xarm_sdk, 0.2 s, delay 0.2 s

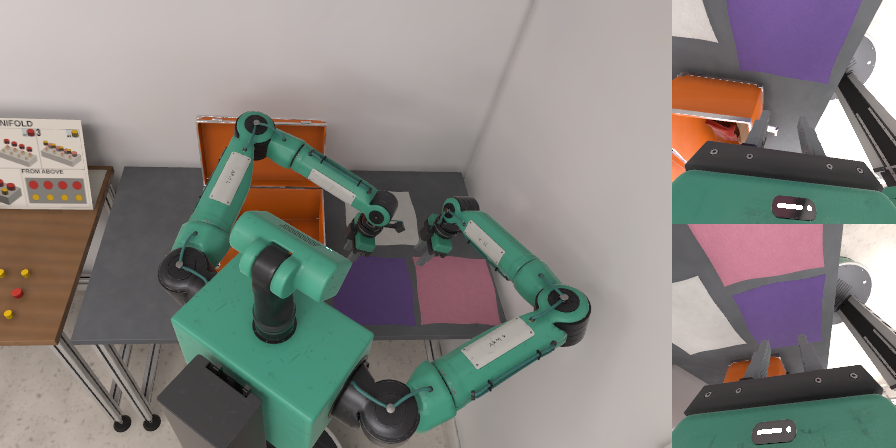R 596 -90 204, -17 26 -95, -82 -57 -1, 41. L 478 76 198, -19 25 -95, -82 -57 1, 42. Base. Camera -278 -287 1329, 56 31 -77, 56 -83 8
right.set_servo_cartesian([596.2, -89.6, 204.1, -179.5, 18.0, -54.9])
right.set_gripper_position(316)
left.set_servo_cartesian([477.8, 76.2, 198.3, 179.4, 18.0, -55.2])
left.set_gripper_position(324)
base.move(0.0, 0.0, 0.0)

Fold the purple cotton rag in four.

right.set_servo_cartesian([596.5, -89.1, 176.1, -179.6, 17.9, -54.9])
left.set_servo_cartesian([477.6, 77.4, 170.5, 179.3, 17.9, -55.2])
base.move(-0.1, 0.1, 0.0)
